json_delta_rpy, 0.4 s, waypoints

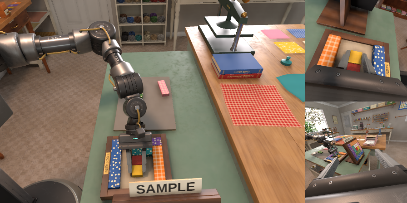R 428 -382 292, 76 65 -7, 65 -75 12, 110. L 598 98 48, 16 -67 -72, -97 -23 0, 36. Base. Camera 708 -221 681, -13 71 -69, 98 17 0

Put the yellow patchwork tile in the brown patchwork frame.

{"right": {"position": {"x": 0.1, "y": 0.2, "z": 0.0}}, "left": {"position": {"x": 0.1, "y": -0.1, "z": -1.2}, "grip": 0.45}, "base": {"forward": 0.1, "left": 0.0, "turn_left": 0.0}}
